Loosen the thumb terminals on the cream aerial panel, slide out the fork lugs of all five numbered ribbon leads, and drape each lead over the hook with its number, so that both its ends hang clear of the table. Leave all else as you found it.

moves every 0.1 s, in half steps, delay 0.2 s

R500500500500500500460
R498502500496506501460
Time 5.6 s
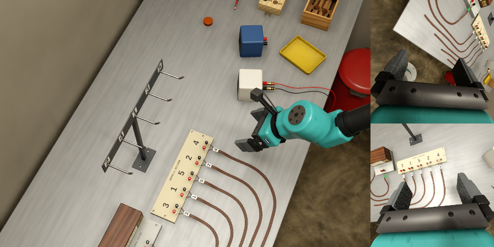C563 R534797398437574524546510588094 L531814266453581536500459591094

R496508501488514503460
R493514504479528507462
R489520507469540509500
R487524507464548512500
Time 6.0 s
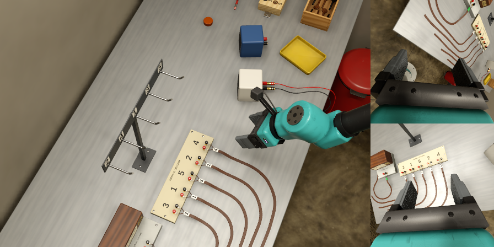C563 R534799398437574524552517584066 L531814266453581536500459591094

R485526507462552513500
R485528507461554511500
R487528507461554511500
R487528507462554513500
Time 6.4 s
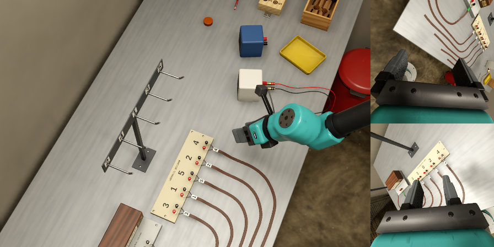C563 R531804399441576526575541551042 L531814266453581536500459591094

R487526507462556513500
R487528507464556512500
R485528507464556512500
R485528507466556512500
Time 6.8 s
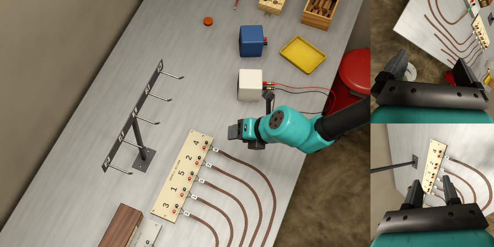C563 R528810401445579527582557502042 L531814266453581536500459591094

R487526505466558512500
R487528507466558512500
R487528507466558512500
R487528507468558511500
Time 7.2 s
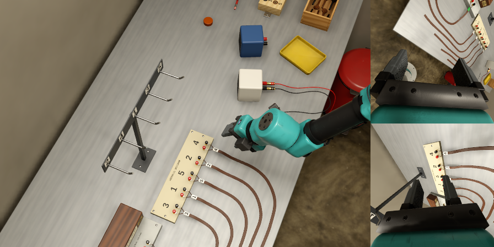C563 R525816402450582529567558453042 L531814266453581536500459591094

R485526507468558513500
R485528506468560511500
R487528507470560511500
R487528507472560511500
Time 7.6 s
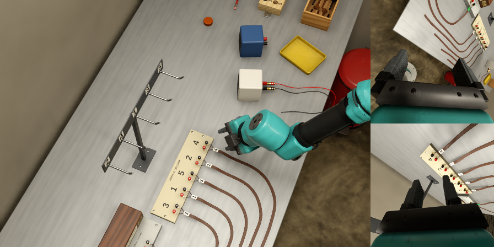C563 R522822404455585529533545417042 L531814266453581536500459591094

R487528507472560511500
R485528506472560511500
R487526507474562510500
R487526507476560510500
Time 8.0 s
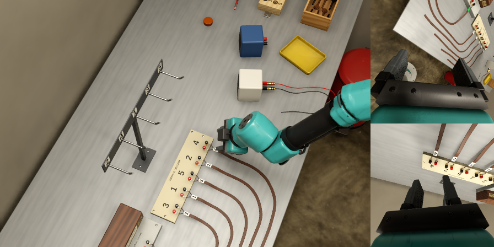C563 R519829405461588528487525404042 L531814266453581536500459591094

R487526505477556509500
R489522505479550509500
R492516502485536506500
R496508501492520502500
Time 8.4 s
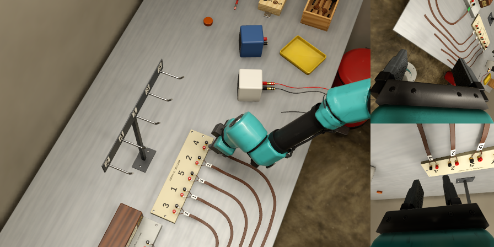C563 R516834407468591527445505417042 L531814266453581536500459591094

hold
R500500500
hold
hold
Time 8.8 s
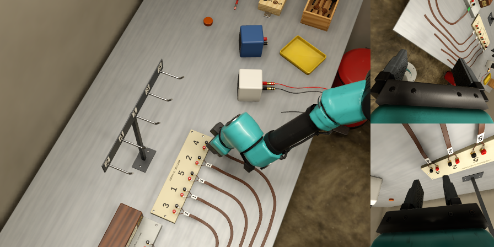C563 R515836407470592526435500424042 L531814266453581536500459591094

R495506505500504500500
R487514513500508500500
R473526525500516500500
R460536534500524502500
R460542532500524502500
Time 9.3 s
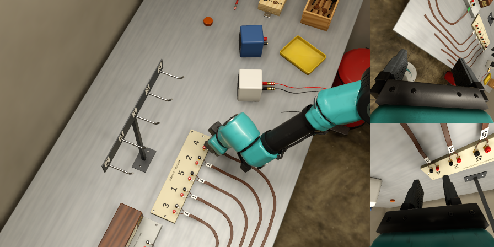C563 R513838409471592528431500427042 L531814266453581536500459591094

R469540527500518500500
R481538517500510500500
R491534506502504500500
R498522500
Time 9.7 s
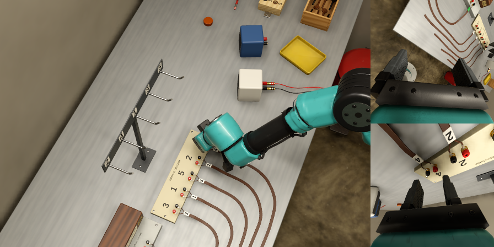C563 R505847415475592532421500439042 L531814266453581536500459591094

R500510500
hold
hold
R500502500
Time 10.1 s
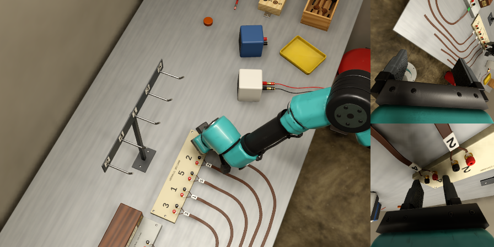C563 R505851416476591533420500440042 L531814266453581536500459591094

R500504500498498500460
R500504500498496500460
R500500500500494500460
R500500500500494500500
R500500500500492500500
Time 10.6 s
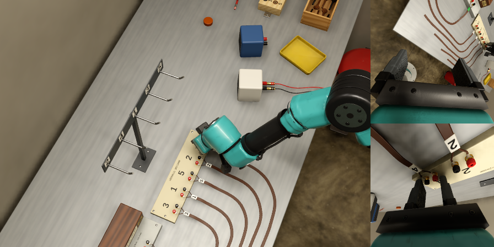C563 R505852416475592531422500438028 L531814266454581536500459591094

R500500498500480500500
R498500498500466500500
R498500498500460500500
R498500498500460500500
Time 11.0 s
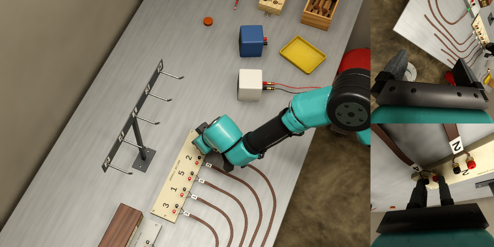C563 R504852415471591529429500430026 L531814266454581536500459591094

R498500498500460500500
R499500496500460500500
R500500498500464500500
R500500498500466500500
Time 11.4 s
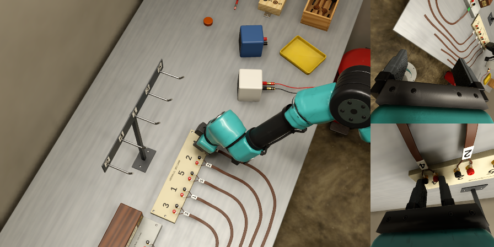C563 R504852415464591519452500412028 L531814266454581536500459591094

R500500498500470500500
R500500498500474500500
R502500500500476500500
R502500500500478500500
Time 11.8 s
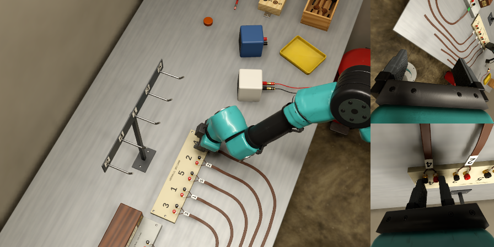C563 R503851414460591510474500403027 L531814266454581536500459591094

R500500500500480500500
R500500500500480500500
R500500500500478500500
R500500502500480500500
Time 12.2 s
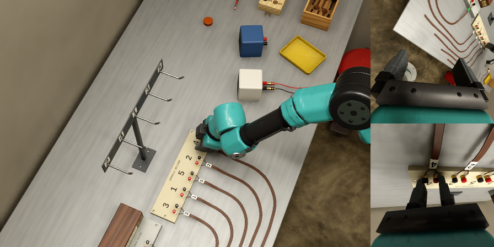C563 R503851413459591504490500400027 L531814266453581536500459591094

R498500502500488500500
hold
R499500504502500500500
hold
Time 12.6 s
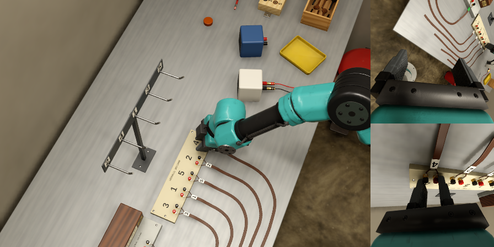C563 R504851413459591498503499400026 L531814266454581536500459591094

hold
hold
R500500500500500500500
hold
hold
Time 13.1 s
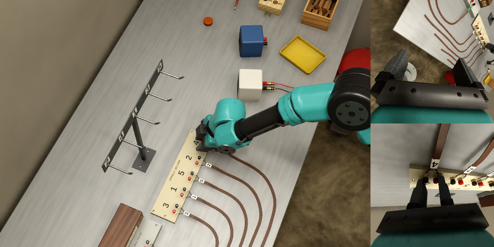C563 R504851413459591498504500400026 L531814266454581536500459591094

hold
R500500500500502500516
hold
hold
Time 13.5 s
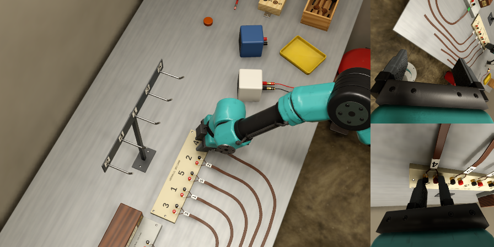C563 R504851413459591498504500400027 L531814266454581536500459591094

hold
hold
R500490502500502500500
R498476502500504500500
R498474498500512498500
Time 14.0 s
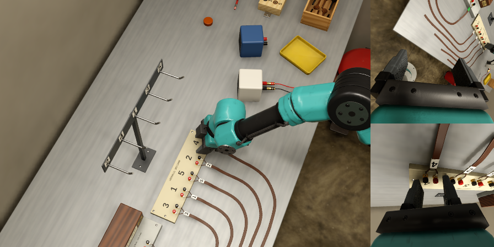C563 R503851413459591498504500400042 L531814266453581536500459591094

R495484495500524498500
R494492491502530500500
R495498487502532502500
R494500485500534502500
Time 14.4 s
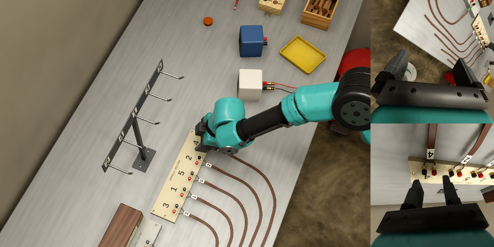C563 R503847413460592502493500400042 L531814266454581536500459591094

R493500487498534502500
R493500487498536500500
R493500485500540500500
R494500483500546500500
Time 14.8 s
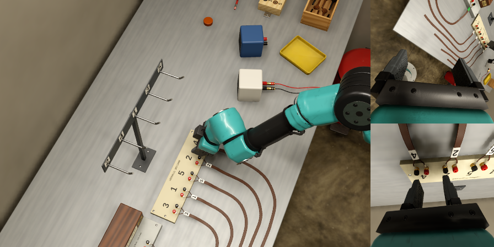C563 R502847410461591513469500405042 L531814266454581536500459591094

R494500483500548500500
R492500483500546500500
R493504485500544500500
R497510486500538500500
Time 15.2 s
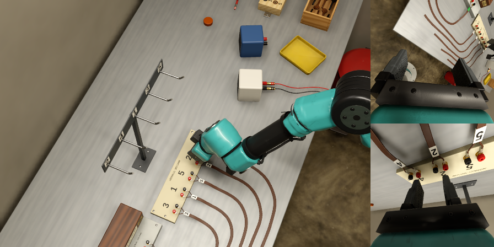C563 R500847406468591524440500420042 L531814266453581536500459591094

R498520490500522500500
R499524496
R500518500
R500508500500498500460
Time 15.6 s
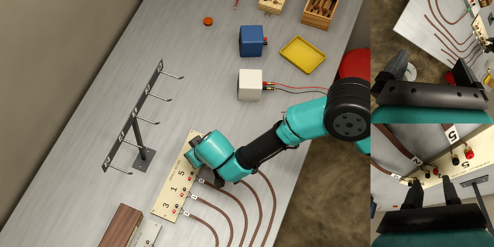C563 R499849403475591532421500439042 L531814266453581536500459591094

R500502500500496500460
R500500500500494500460
R498498500500494500467
R500500500500490500500
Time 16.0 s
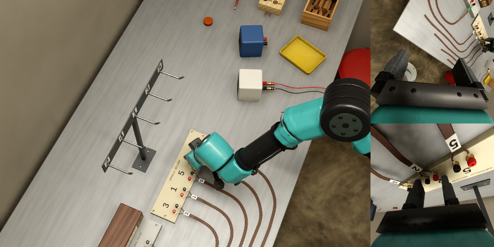C563 R499851403475591532422500438033 L531814266453581536500459591094

R500500500500476500500
R498500498500464500500
R500500498500458500500
R500500498500456500500
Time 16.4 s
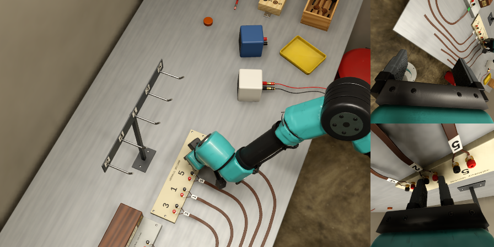C563 R499851403472591529428500431026 L531814266454581536500459591094

R500500498500456500500
R500500498500458500500
R500500498500460500500
R500500498500460500500
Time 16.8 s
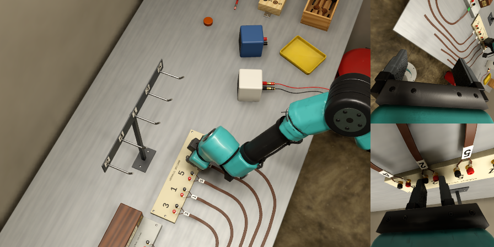C563 R498851402464591519452499412028 L531814266454581536500459591094

R502500500500464500500
R502500500500470500500
R500500502502474500500
R500500502502476500500
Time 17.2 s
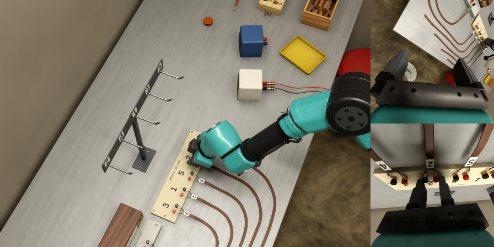C563 R498851401460591508479499402027 L531814266454581536500459591094

R500500502502478498500
R500500502502480498500
R499500504502488500500
R499500504
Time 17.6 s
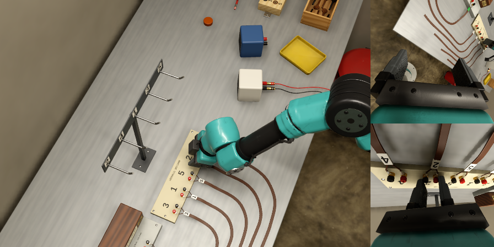C563 R498851400459591500498499400026 L531814266454581536500459591094

hold
hold
R499500504500502500500
R500500500500500500500
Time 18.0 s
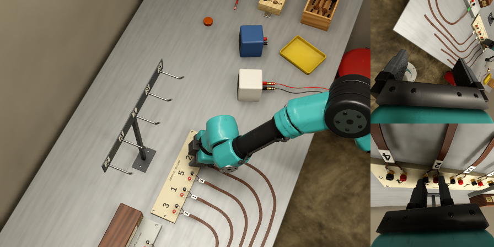C563 R498851400459591498504500400026 L531814266454581536500459591094

hold
hold
hold
R500500500500502500516
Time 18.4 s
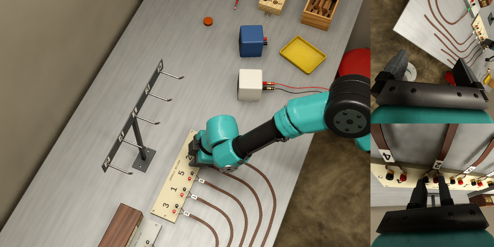C563 R498851400459591498505500400026 L531814266454581536500459591094

hold
hold
hold
hold
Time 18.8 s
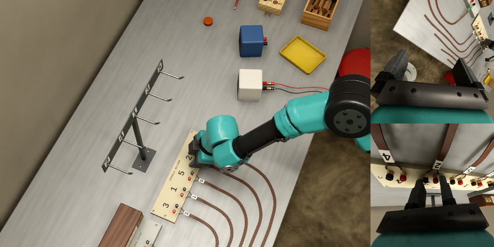C563 R498851400459591498504500400035 L531814266454581536500459591094

R498486502500502500500
R499472504500506500500
R498474500500514500500
R496488493500524498500
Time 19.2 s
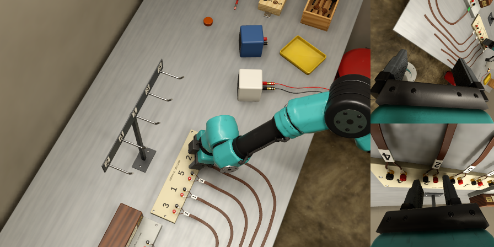C563 R498850400459591499503500400042 L531814266454581536500459591094

R493496487500530500500
R493498487500532502500
R493500487500536500500
R493500485500542500500
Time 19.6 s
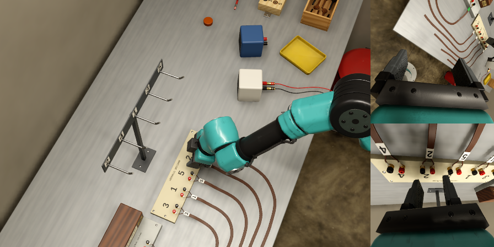C563 R497847399460591505487500401042 L531814266454581536500459591094

R492500483500546500500
R494500483500548500500
R492500481500546502500
R492502483500546502500
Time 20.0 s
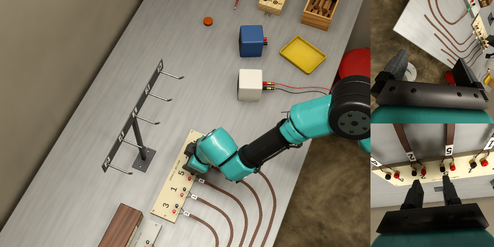C563 R495846396463591517458500409042 L531814266453581536500459591094

R494504483500544500500
R496506484500542500500
R495514489500528500500
R497524495500514500500
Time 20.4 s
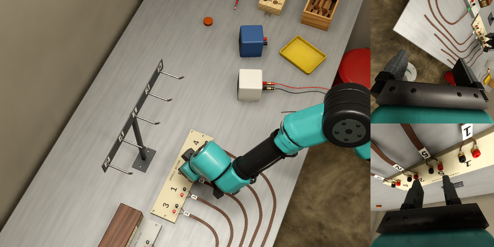C563 R494847392471591529429500429042 L531814266453581536500459591094

R500522498
R500512500500498500460
R500502500500496500460
R500500500500494500463
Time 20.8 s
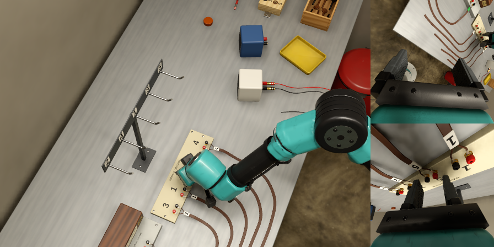C563 R493851390475591532420500440042 L531814266454581536500459591094

R500500500500492500500
R502500500500492500500
R500500500500484500500
R500500498500470498500
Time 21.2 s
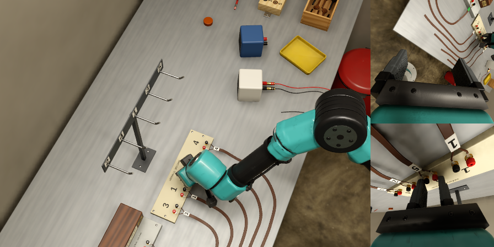C563 R493851390474591532422500437026 L531814266453581536500459591094

R498500498500462498500
R498500498500460500500
R500500498500460500500
R500500498500460500500
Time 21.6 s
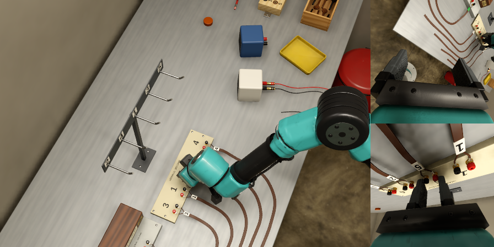C563 R493851390469591526434500424027 L531814266454581536500459591094

R500500498500460500500
R500500498500460500500
R500500498500460500500
R500500500500462500500
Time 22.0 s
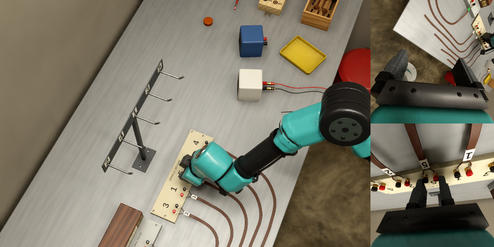C563 R492851389463591516459500409028 L531814266454581536500459591094

R500500500500466500500
R500500500500472500500
R500500500500476500500
R500500502500476500500
